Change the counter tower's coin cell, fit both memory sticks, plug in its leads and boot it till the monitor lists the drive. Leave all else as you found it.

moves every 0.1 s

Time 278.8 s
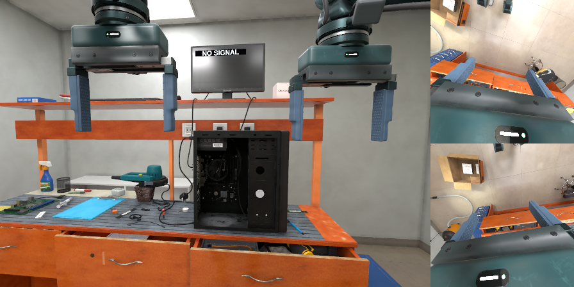C504 R542506326500600500400500505110e564487263 L466503320500600500400500505110e433484262 E503504

hold
E499511
E496535
E493565
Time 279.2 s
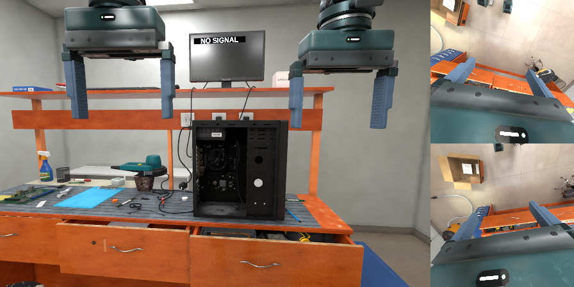C509 R541504326500600500400500504110e564486264 L466501319500600500400500505110e433482261 E502509

E491584
E491583
E494559
hold
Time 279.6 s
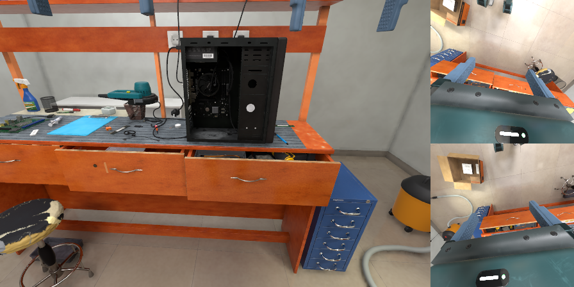C527 R538497327500600500400500500110e562478266 L462494318500600500400500501110e432475259 E500527

hold
hold
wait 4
L500501501
L502503503500500499500
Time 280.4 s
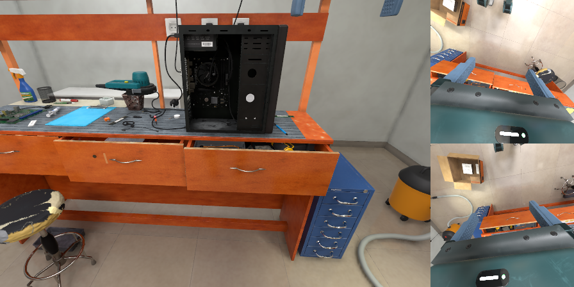C528 R538496327500600500400500500110e562478266 L462493318500600500400500501110e432474259 E500529

L504507507500500498500
L507512512501501497500
L510516516501501496500
L513520519501500495500
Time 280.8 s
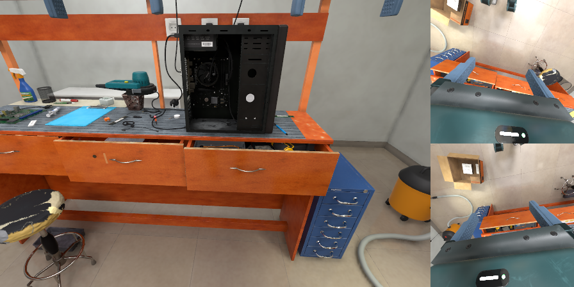C528 R538496327500600500400500500110e562478266 L465498322504600501400504502110e431475262 E500529

L515524522502500494500
L518528524502501493500
L522532526502500491500
L526536527502500489500e492513522
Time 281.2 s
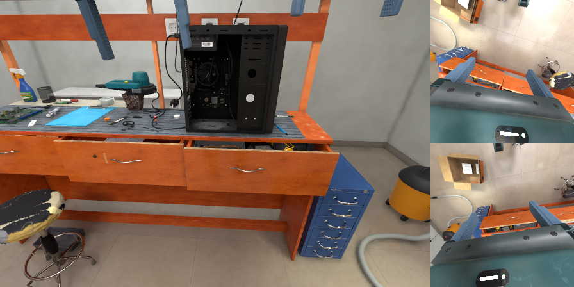C528 R538496327500600500400500500110e562478266 L473510333515599503401515502110e430479269 E500529

L528538526502500488500e490515523
L531540525501498487500e491517523
L534541523501497486500e492518523
L537542521501497484500e490521524
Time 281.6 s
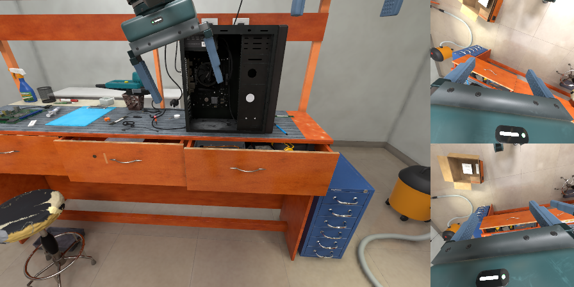C528 R538496327500600500400500500110e562478266 L487528343533594505406533500110e426486279 E500529

L538542518501496482500e489523524
L539540515500495481500e489525523
L540537512499493479500e489528523
L541535510498492478500e489531522
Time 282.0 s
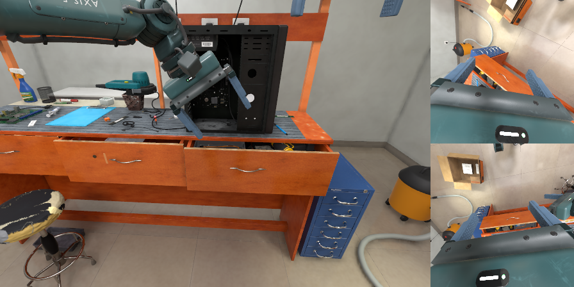C528 R538496327500600500400500500110e562478266 L504545350558581508419558493110e422497290 E500529

L539532507497490477500e489532521
L536527505496489477500e488534519
L533522503495487476500e487537518
L528518503495486475500
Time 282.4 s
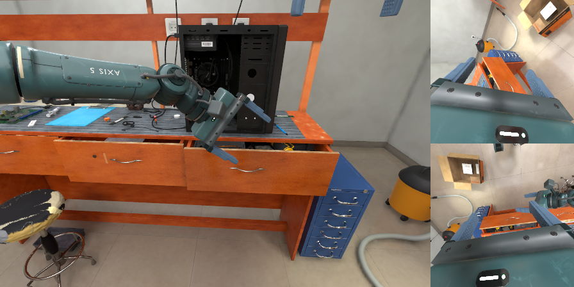C528 R538496327500600500400500500110e562478266 L520557352580558515446581478110e418512298 E500529

L523513503494484475500
L517509503492483476500
L511506503491482476500
L504505504491481476500
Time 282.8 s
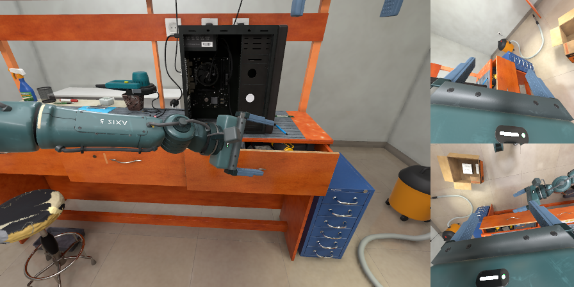C528 R538496327500600500400500500110e562478266 L528562353590528532487590458110e413528303 E500529

L496503506491481476500e488542503
L489502506490480477500e488539500
L484501506490479477500e489537499
L478503507490479479500e490537496
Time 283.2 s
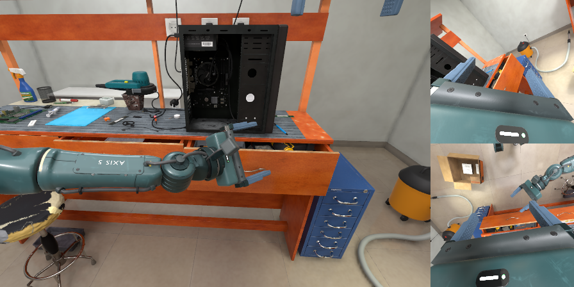C528 R538496327500600500400500500110e562478266 L524562356582504557532579448110e408545303 E500529

L473505506489479479500
L468505506490479480500
L465506505490479481500
L464507504490480482500
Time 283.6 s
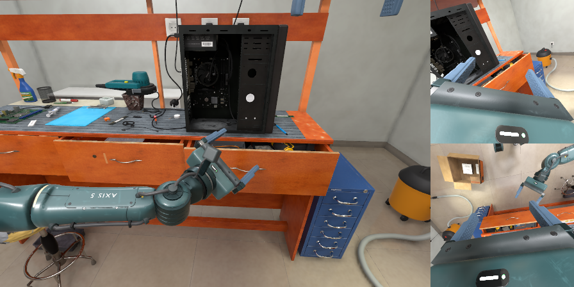C528 R538496327500600500400500500110e562478266 L510565358560494580569555453110e404560300 E500529

L462508503491481482500
L461509502492481483500
L461509501492481484500e495524489
L464508499493483485500e496523489
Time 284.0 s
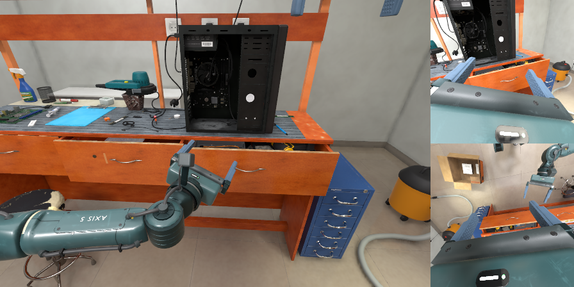C528 R538496327500600500400500500110e562478266 L494568359533493594591529470110e401570296 E500529

L466509498494484486500
L469508498495486488500
L473507497496488490500
L477507497497489491500
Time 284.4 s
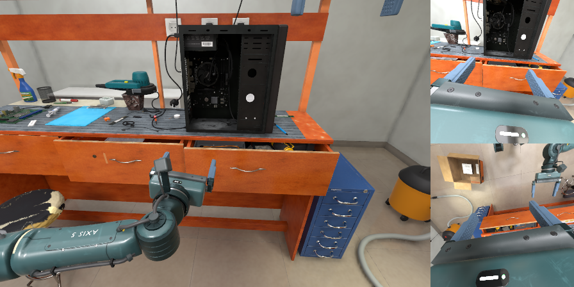C528 R538496327500600500400500500110e562478266 L480572358511497599599509489110e399577292 E500529

L482506497497491493500
L486504497498494495500
L491503498499496497500
L496502499
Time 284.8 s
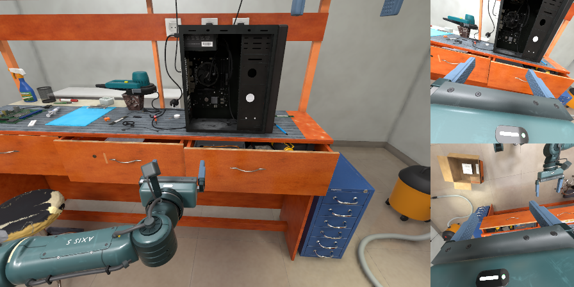C528 R538496327500600500400500500110e562478266 L473574357501500600600500499110e398579290 E500529

hold
hold
hold
R498501501500500501500
R495503504501501503500
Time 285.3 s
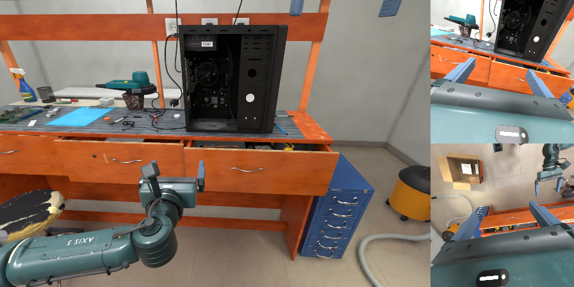C528 R537496328499600501400499500110e562478266 L473574357501500600600500499110e398579290 E500529

R491505506502502505500
R487506508503503507500
R484506509503504510500
R480507511503506512500
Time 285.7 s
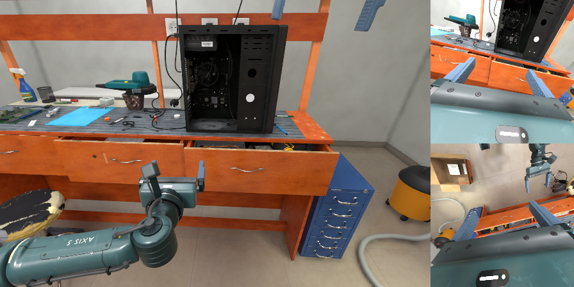C528 R531499331486599505401486505110e564478267 L473574357501500600600500499110e399579290 E500529

R476507512503507514500
R471505512503508517500
R467503511502510520500
R464501511500511523500
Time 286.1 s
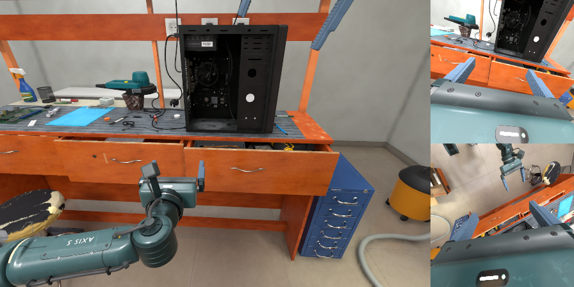C528 R518501336462592512410460517110e568479268 L473574357501500600600500499110e398579290 E500529

R462497510498513525500
R461493508496515527500
R462488506494516529500
R463482506490517532500
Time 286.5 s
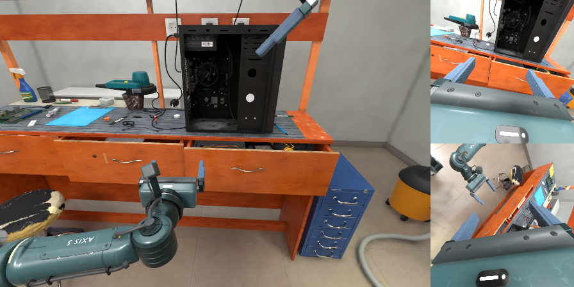C528 R501497340431570518440431540110e575482268 L473574357501500600600500499110e399579290 E500529

R466478505487518533500
R471474505483519534500
R477471505480519535500
R483470506477518536500
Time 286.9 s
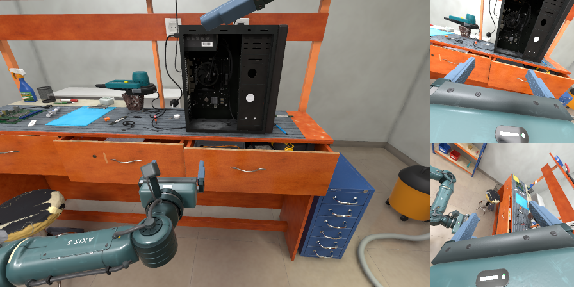C528 R489486342410534527494429570110e581484269 L473574357501500600600500499110e398579290 E500529

R490471507474518536500
R498473509472518536500
R505476510470518535500e519511501
R512482512469517534500
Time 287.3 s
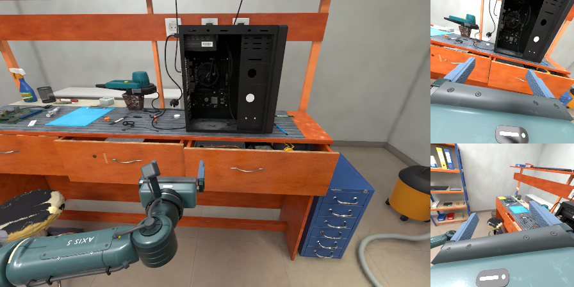C528 R489475346411500545543476587110e589488269 L473574357501500600600500499110e398580290 E500529

R517488512468516535500
R521496512469515533500
R524502511469515531500
R527509509469515530500
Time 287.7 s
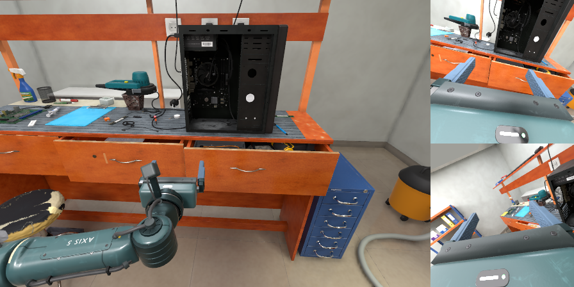C528 R498474350428487568558542570110e596493268 L473574357501500600600500499110e398579290 E500529

R528515507470515528500e514509496
R529520505472515526500e512507495
R528523502474515524500
R528527499476514522500
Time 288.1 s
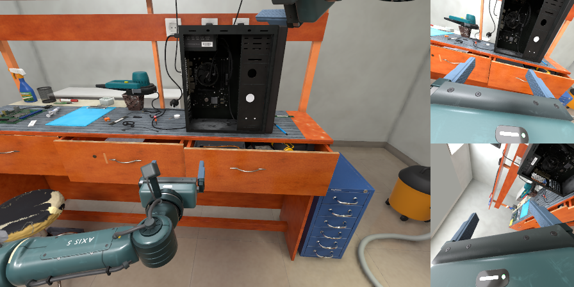C528 R511483352449495586544584531110e602497267 L473574357501500600600500499110e398579290 E500529

R527529496478514520500
R525528494480514517500e509508498
R523527493482513515500e508508499
R521526492484512513500e507507498
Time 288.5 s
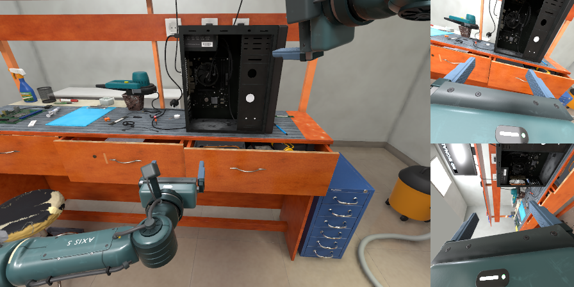C528 R522496349467510594523597498110e607501266 L473574357501500600600500499110e398580290 E500529

R519523491487511511500e506506498
R516520491489510509500e505505498
R514517492491509507500e504504498
R511514493493507505500
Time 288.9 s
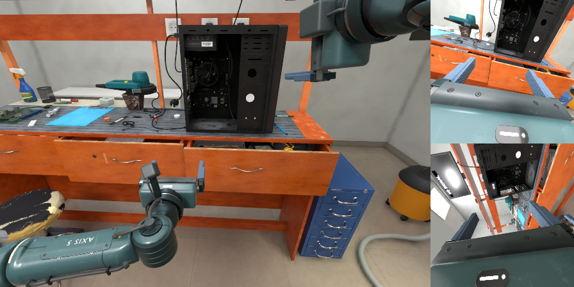C528 R528504345478522595509598480110e609504265 L473574357501500600600500499110e398579290 E500529

R507510495495505504500
R505505497497503502500
hold
hold
R500500500500500500500
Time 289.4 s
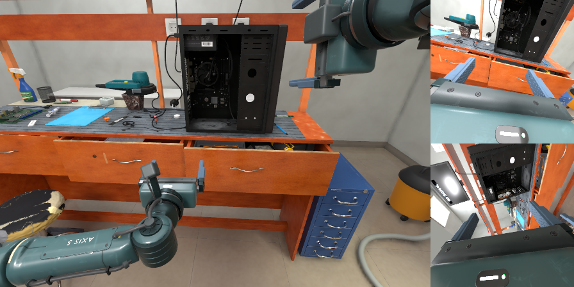C528 R530506344481525595505597476110e610504264 L473574357501500600600500499110e398579290 E500529

B503500500
B510501499
B520502497
L499501502 B530504496
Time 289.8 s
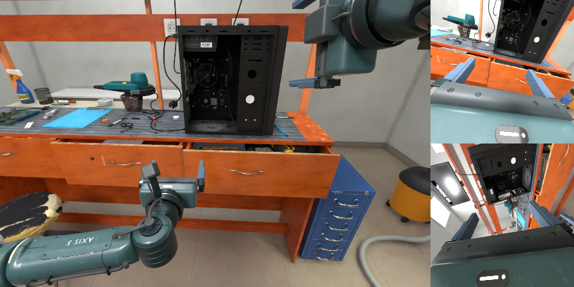C528 R530506344481524595505597476110e610504263 L473574357501500600600500499110e399579288 E500528

B540505496
B548505495
B554506494
B559506493
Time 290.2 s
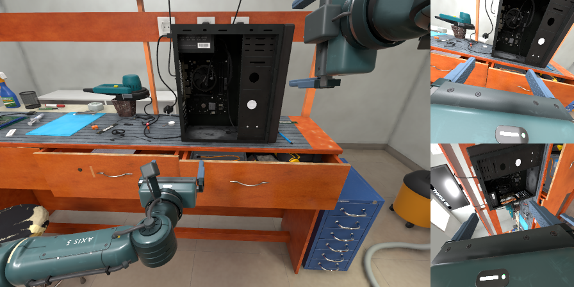C528 R530506344481525595505597476110e610504261 L473574357501500600600500499110e398579286 E500529

B563507492
B566507492
B566507492
B566507493
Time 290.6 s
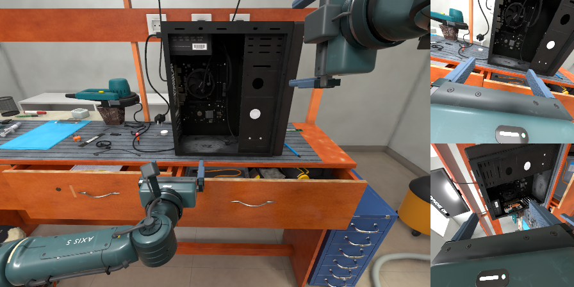C528 R530506344481525595505597476110e610504261 L473574357501500600600500499110e399579286 E500529

B564507493
B560507493
B555506493
B549505494
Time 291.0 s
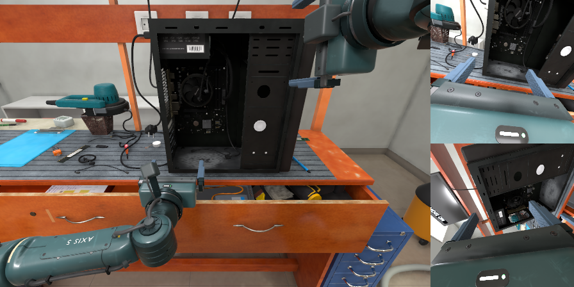C528 R530506344481525595505597476110e610504262 L473574357501500600600500499110e399579287 E500529

B541504495
B532504497
B523503498
B513501498
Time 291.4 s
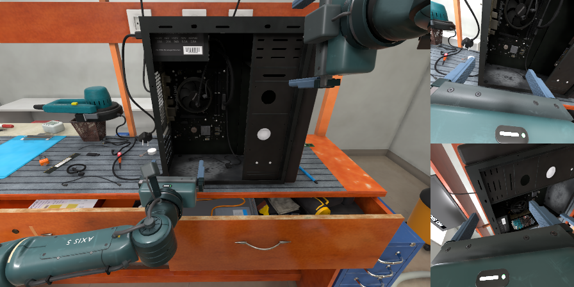C528 R530506344481525595505597476110e610504263 L473574357501500600600500499110e399579289 E500529

hold
hold
hold
hold
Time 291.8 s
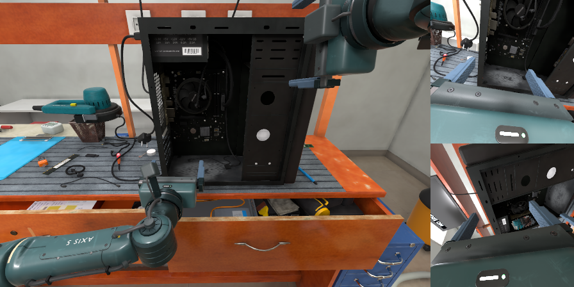C528 R530506344481525595505597476110e610504264 L473574357501500600600500499110e398579290 E500529

hold
hold
hold
hold
R490498503501499500460 L502500508500500500460
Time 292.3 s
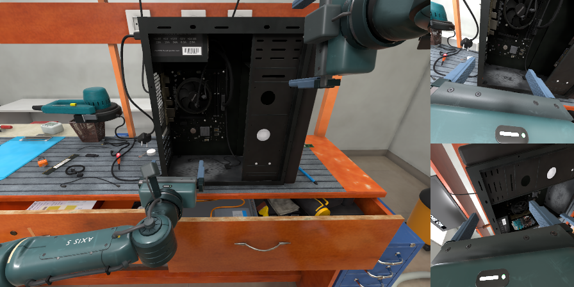C528 R530506344481524595505597476110e610504264 L473574357501500600600500499110e398579290 E500529

R479496506503499501500 L504501517500500500460
R467494509505498501500 L506501529500499499460
R458492512507497502500 L509501538501499499460
R451491514507496502500e464485524 L509501545501499500460
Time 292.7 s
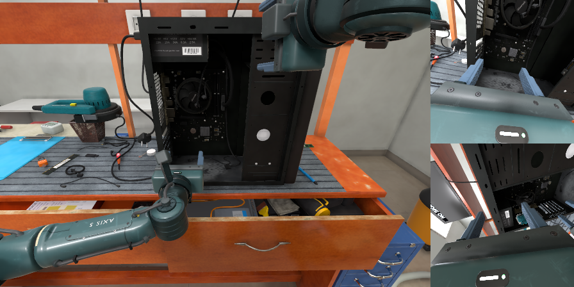C528 R514503349477516596504599484076e600500272 L476574371499499600600500501074e403579293 E500529

R448490514508496502500e460486523 L507502547500500500460
R450490513508497502500e460490522 L504502544500500499460
R452491513507497502488e461495521 L502502542500500500467
R456491515507497502500e463498519 L500502540
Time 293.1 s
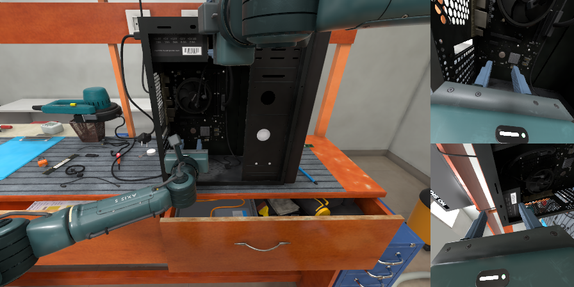C528 R492498355472505596501600495065e583495282 L478575391499499600600500501038e412577299 E500529

R461493518506497502500e466501517 L499501537
R473496523504498501500 L500501528
R486498528 L501500518
R492499530 L500500509
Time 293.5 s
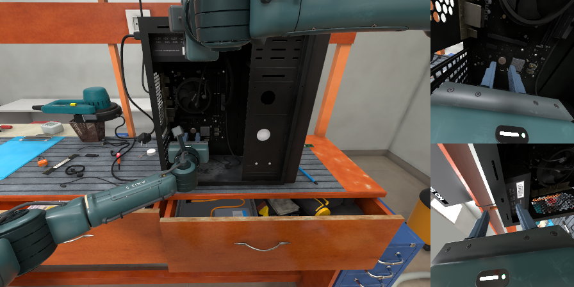C528 R482497366470500595500600500058e570497289 L478576402499499600600500501027e418575301 E500529

R494500528
R496500522 L500500500
R497500515
R499500507
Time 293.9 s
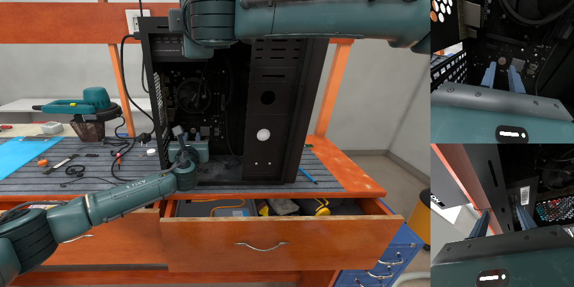C528 R480497374470500595500600500058e566500292 L478576402499499600600500501027e418574302 E500529

R500500502
hold
hold
R500500500500500500493 L500500504
L500500508
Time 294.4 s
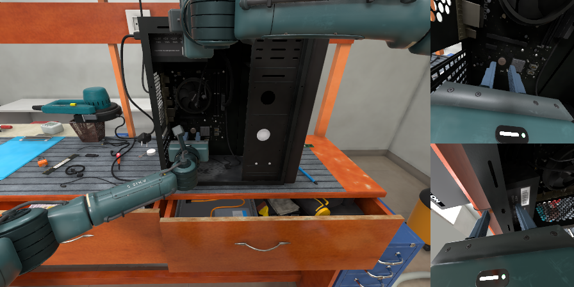C528 R480497375470500595500600500052e566500292 L478576403499499600600500501027e418574302 E500529

L499500511
R500500500500500500493 L500501512
L500500513
R500500500500500500493 L500500513
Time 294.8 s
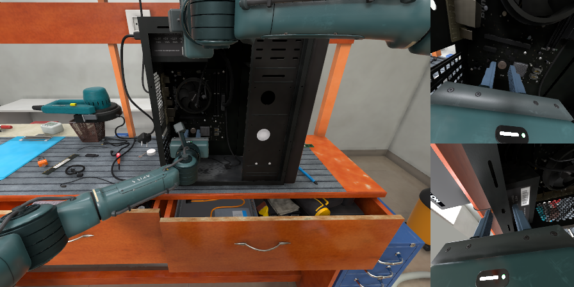C528 R480497375470500595500600500040e566500292 L478576409499499600600500501027e422573303 E500529

L499500511
R500500500500500500493 L500501509
L500501505
R500499499500500500493 L500500502
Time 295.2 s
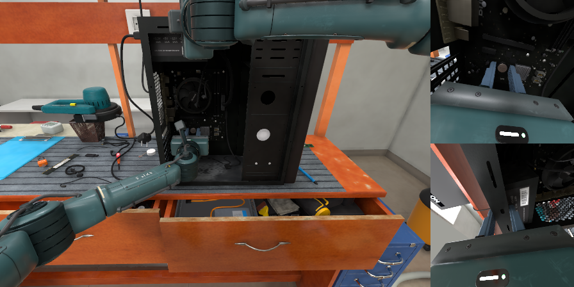C528 R480497375470500595500600500030e566500292 L478576412499499600600500501027e424573304 E500529

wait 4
R500498499
R500497499
hold
hold
L500500499500500500497
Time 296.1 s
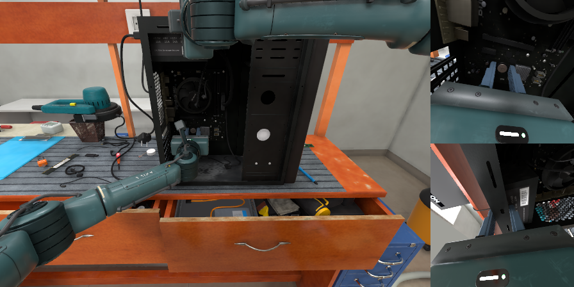C528 R480497374470500595500600500030e566500292 L478576412499499600600500501026e425572304 E500529

hold
L500500499500500500497
hold
L500499500500500500497
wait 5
L500498499
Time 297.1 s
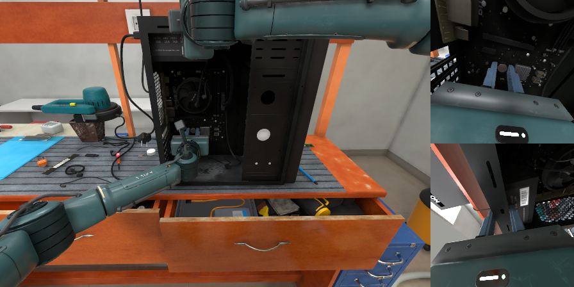C528 R480497374470500595500600500030e566500292 L478576412499500600600500501023e425572304 E500529

hold
hold
L500498499501500500510
L500498499501500500504
hold
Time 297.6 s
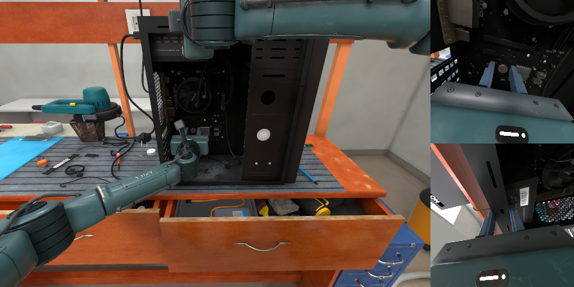C528 R480497374470500595500600500030e566500292 L477576412499499600600500501030e424572304 E500529

hold
hold
L500500498
hold
